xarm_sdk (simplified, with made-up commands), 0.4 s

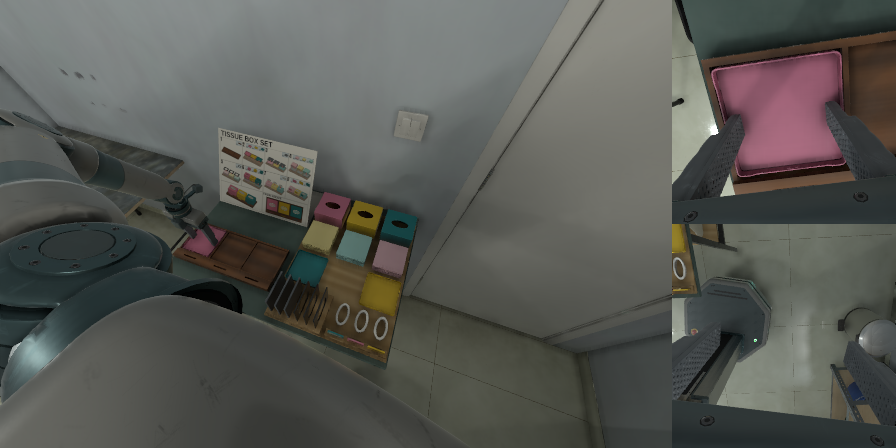R 352 -328 551, 0 0 -100, 0 -100 0, 128. L 305 737 26, 0 0 -100, 20 -98 0, 84. Base. Camera 116 39 838, 50 30 -81, 52 -86 0
right.set_servo_cartesian([351.5, -328.3, 551.0, 179.9, 0.1, 0.0])
right.set_gripper_position(850)
left.set_servo_cartesian([305.4, 737.2, 25.8, 179.9, -0.1, 11.3])
left.set_gripper_position(561)
base.move(0.0, 0.0, 0.0)

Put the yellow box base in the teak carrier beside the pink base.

left.set_servo_cartesian([310.0, 714.6, 71.2, 180.0, -0.2, 11.2])
base.move(0.0, 0.1, 0.0)
